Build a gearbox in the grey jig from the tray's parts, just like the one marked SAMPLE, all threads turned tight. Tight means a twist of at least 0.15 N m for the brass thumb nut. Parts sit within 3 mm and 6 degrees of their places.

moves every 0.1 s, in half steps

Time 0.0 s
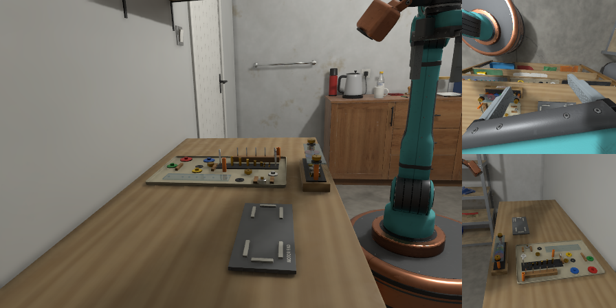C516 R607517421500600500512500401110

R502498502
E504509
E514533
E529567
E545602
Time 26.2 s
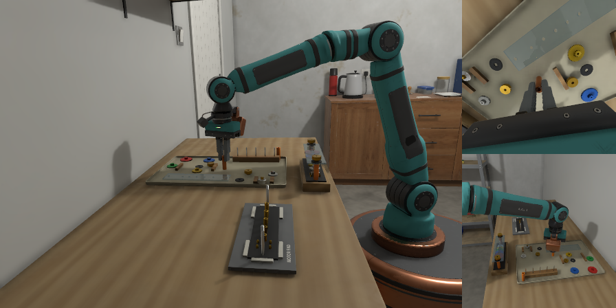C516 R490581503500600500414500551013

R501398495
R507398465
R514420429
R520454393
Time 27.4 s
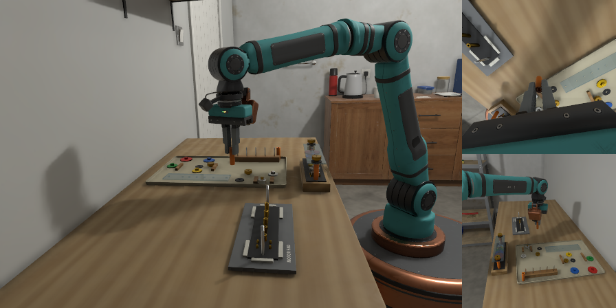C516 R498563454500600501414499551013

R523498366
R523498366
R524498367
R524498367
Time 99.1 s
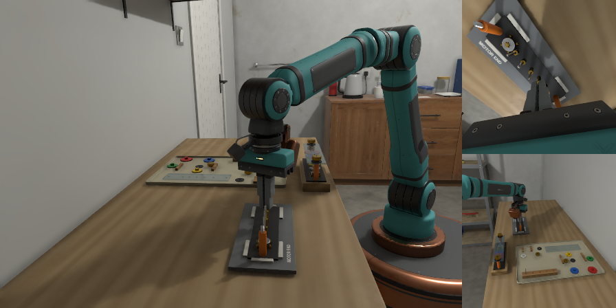C516 R515580406500600500417500556003

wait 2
R501496502500500500511
hold
R501494502
R504490502
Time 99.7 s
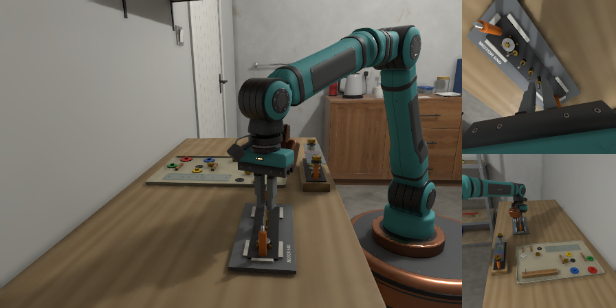C516 R515580406500600500417500556014

R502474503
R504458509
R507452542
R516458581
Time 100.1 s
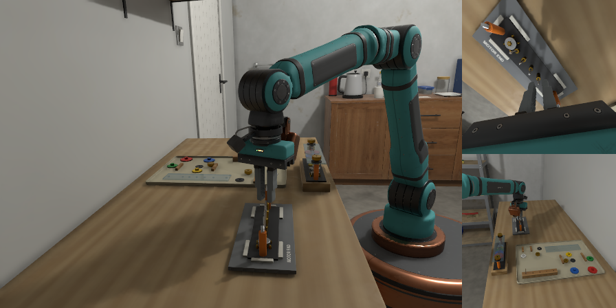C516 R515576407500600500417500556014

R521472616
R525486633
R524494638
R524498638
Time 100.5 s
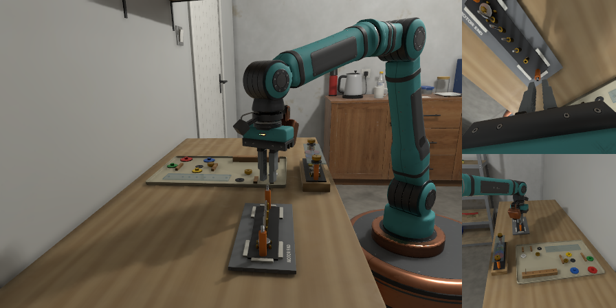C516 R519572429500600500417500556014

R524496638500502500500
R525496640
R526496640
R526498640
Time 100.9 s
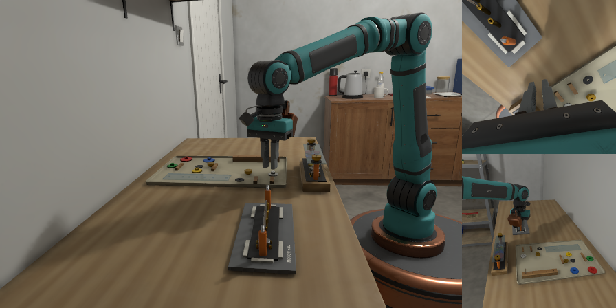C516 R523572452500600499418500557014

R526498640
R525498641
R525496641
R525496641
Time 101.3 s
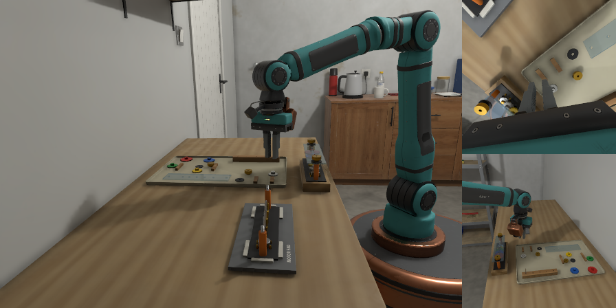C516 R527572476500600499418500557014

R526496640
R526498640
R524498639
R524498639
